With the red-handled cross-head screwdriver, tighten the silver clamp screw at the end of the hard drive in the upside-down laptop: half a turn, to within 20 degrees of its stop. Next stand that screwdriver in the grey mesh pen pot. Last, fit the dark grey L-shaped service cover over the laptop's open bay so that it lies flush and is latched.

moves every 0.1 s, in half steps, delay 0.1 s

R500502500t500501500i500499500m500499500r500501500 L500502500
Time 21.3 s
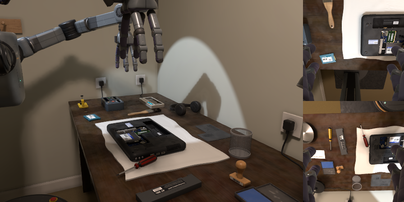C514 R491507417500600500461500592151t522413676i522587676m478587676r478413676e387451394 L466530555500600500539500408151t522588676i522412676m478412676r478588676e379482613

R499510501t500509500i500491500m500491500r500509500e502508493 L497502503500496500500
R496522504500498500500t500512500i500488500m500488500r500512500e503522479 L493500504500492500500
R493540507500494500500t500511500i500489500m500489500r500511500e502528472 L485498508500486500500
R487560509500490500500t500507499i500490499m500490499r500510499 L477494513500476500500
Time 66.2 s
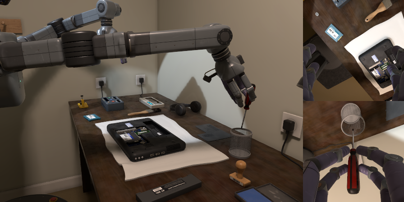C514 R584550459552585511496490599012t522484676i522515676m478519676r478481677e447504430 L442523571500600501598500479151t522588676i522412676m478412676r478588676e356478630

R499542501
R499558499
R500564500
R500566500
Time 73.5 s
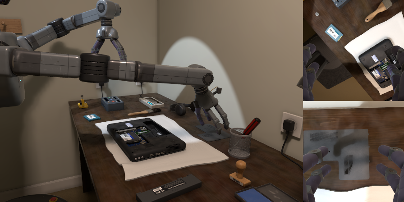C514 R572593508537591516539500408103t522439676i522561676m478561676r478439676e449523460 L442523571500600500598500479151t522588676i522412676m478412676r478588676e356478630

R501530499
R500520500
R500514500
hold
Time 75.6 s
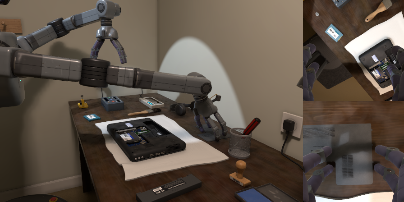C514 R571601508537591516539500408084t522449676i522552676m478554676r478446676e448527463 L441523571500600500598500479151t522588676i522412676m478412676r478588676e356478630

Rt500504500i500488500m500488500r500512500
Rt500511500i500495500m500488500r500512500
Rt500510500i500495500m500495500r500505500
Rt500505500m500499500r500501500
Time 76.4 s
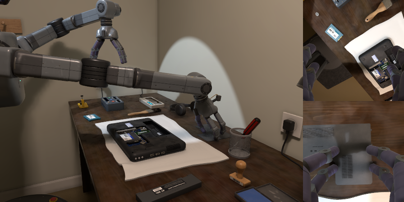C514 R572601508537591516538500408049t522464675i522533675m478544676r478455676e448527464 L441523571500600500598500479151t522588676i522412676m478412676r478588676e356478630

Rt500492502i500514503m500492500r500509500
Rm500491500r500510500
Rm500489500r500512500
Rm500488499r500513499
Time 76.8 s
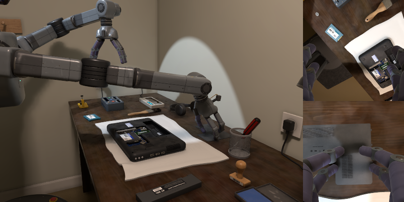C514 R572601508537591516538500408040t522468675i522527674m478544676r478455676e448527464 L441522571500600500598500479151t522588676i522412676m478412676r478588676e356478630

Rm500487499r500515499
Rm500485498r500516498
Rm500484499r500518498
Rm500482498r500519497
Rm500481498r500520497
Rm500480497r500522496
Rm500479497r500523496
Rm500477496r500525495
Rm500476496r500526495
Rm500475495r500528494
Rm500473494r500529493
Rm500472494r500530493
Rm500471493r500532492
Rm500470493r500533492
Rm500468492r500534491
Rm500467491r500535490
Rm500466491r500537490
R501508501m500465490r500538489
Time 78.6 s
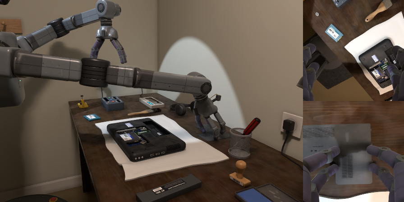C514 R571601508537591516538500408054t522464675i522537676m478544677r478456677e448527464 L441522571500600500598500479151t522588676i522412676m478412676r478588676e356478630

R501504501m500464489r500539488
R503496500m500462489r500540488
R501486499m500461488r500542487
R500474500m500460487r500543486
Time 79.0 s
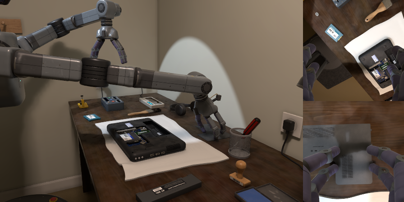C514 R572600508537592516539500408054t522464675i522537676m478544677r478456677e448526463 L442523571500600500598500479151t522588676i522412676m478412676r478588676e356478630

R500466500m500459487r500544486
R499468501m500458486r500545485
R500476500m500457485r500546484
R500488500m500456485r500547484
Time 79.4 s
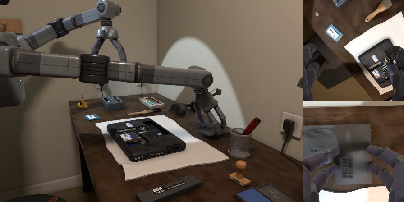C514 R572594508537591516538500408054t522464675i522537676m478544677r478456677e449523459 L441523571500600500598500479151t522588676i522412676m478412676r478588676e356478630

Rm500455485
R500502500m500455484r500548483
Rm500454484
Rm500453484
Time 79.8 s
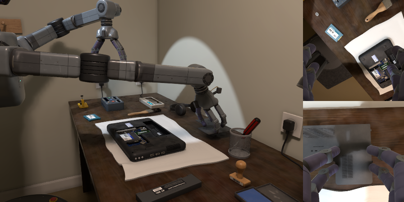C514 R572592508537591516539500408054t522464675i522537676m478544677r478456677e449522458 L442523571500600500598500479151t522588676i522412676m478412676r478588676e356478630

hold
R496498501m500452483
R487490501501502499500
R473480497501506499500
R456468496500508500500
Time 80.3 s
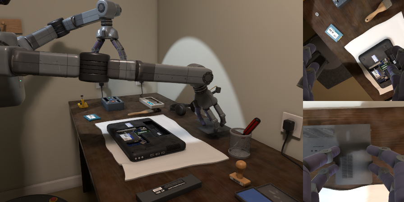C514 R570591508538591516538500408054t522464675i522537676m478544677r478456677e449520454 L442523571500600500598500479151t522588676i522412676m478412676r478588676e356478630

R445458498500510500500
R432454499501514501500
R426454499500518503500
R431462498500522503500
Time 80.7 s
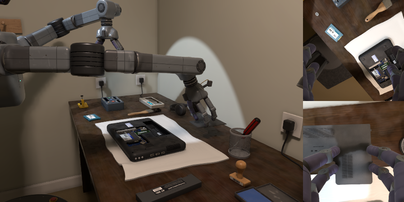C514 R561584508540591513532500405054t522464675i522537676m478544677r478456677e448512436 L442523570500600500598500479151t522588676i522412676m478412676r478588676e356478630

R434476498500526503500
R439488501501532501500
R443494500500536500500
R445496498499536501500
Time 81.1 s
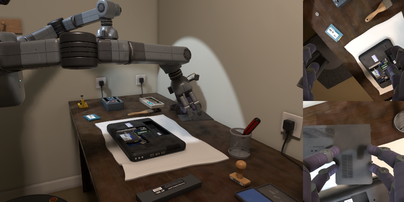C514 R544577507542591505510501401054t522464675i522537676m478544677r478456677e446505426 L442523570500600500598500479151t522588676i522412676m478412676r478588676e356478630

R445496501500536503500
R445496501500536503500
R445496501499536501500e497478503
R446498500499536501500e498476507
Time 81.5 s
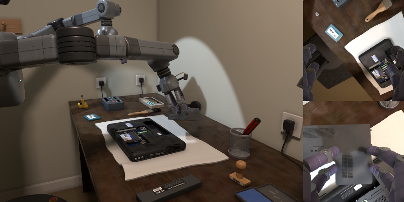C514 R532576507541591494483501401054t522464675i522537676m478544677r478456677e445502425 L442523571500600500598500479151t522588676i522412676m478412676r478588676e356478630

R450498502500536500500e501484510
R452500503500534500500
R456500502499534501500
R459500499500536503500
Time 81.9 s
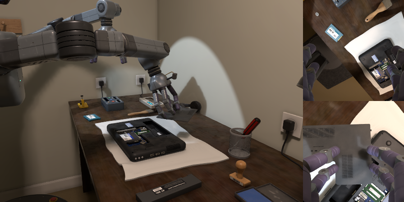C514 R520575507538591483457501410054t522464675i522537676m478544677r478456677e445499426 L442523571500600500598500479151t522588676i522412676m478412676r478588676e356478630

R460502501500536503500
R459502502500536500500
R459502502500536500500
R459502499499534501500
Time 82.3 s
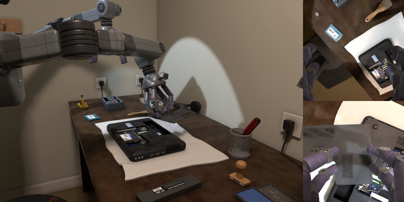C514 R511575507532591473434501425054t522464675i522537676m478544677r478456677e446498429 L442523571500600500598500479151t522588676i522412676m478412676r478588676e356478630

R460502498499534501500
R462502499500536500500
R460502501500536500500
R460502501499536501500
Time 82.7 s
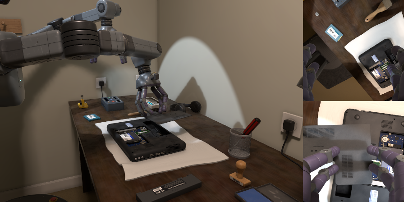C514 R502575506523591466416501446054t522464675i522537676m478544677r478456677e446498432 L442523571500600500598500479151t522588676i522412676m478412676r478588676e356478630

R462502499499534501500
R466504498500534500500
R472506498500536500500
R479506500500536500500e502496514
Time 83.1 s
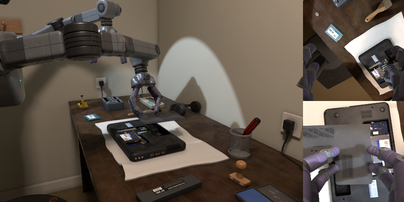C514 R493575506513591461405501470054t522464675i522537676m478544677r478456677e447499434 L442523571500600500598500479151t522588676i522412676m478412676r478588676e356478630

R484506501500534500500e503500516
R489506499499534501500e502508509
R489508499500536503500e502508509
R492510500501536501500
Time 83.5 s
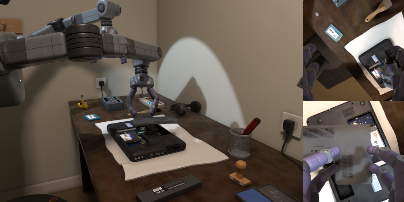C514 R489576506502591458400501497054t522464675i522537676m478544677r478456677e448501436 L442523571500600500598500479151t522588676i522412676m478412676r478588676e356478630

R490510498500536500500
R489508499500534500500
R492508500500534500500
R490508498500536500500
